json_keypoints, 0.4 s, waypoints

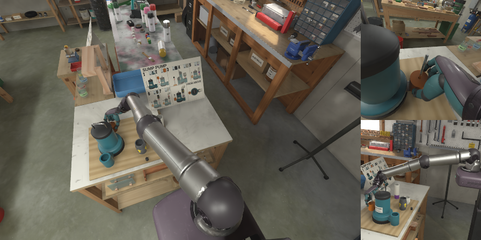R 711 306 938, -29 35 -89, 63 77 10, 30, tips 16 16 124, 15 76 125, 7 45 63, -10 43 56, -22 42 51. Base. Camera 14 128 1766, 57 -22 -80, -36 -93 0
{"arm": {"points": [746.1, 264.7, 1044.9, 695.4, 287.1, 935.6, 726.6, 325.8, 940.4], "thumb": [15.6, 15.6, 124.3], "index": [15.0, 76.0, 125.2], "middle": [6.6, 45.1, 62.7], "ring": [-10.3, 42.8, 56.2], "little": [-21.8, 41.6, 51.3]}, "base": [0.0, 0.0, 0.000]}

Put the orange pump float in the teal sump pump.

{"arm": {"points": [746.7, 264.7, 1044.5, 693.3, 283.6, 934.9, 729.1, 328.5, 940.3], "thumb": [15.4, 9.5, 124.3], "index": [14.7, 82.2, 125.2], "middle": [6.7, 44.3, 63.3], "ring": [-10.4, 43.1, 56.0], "little": [-21.1, 40.6, 52.1]}}
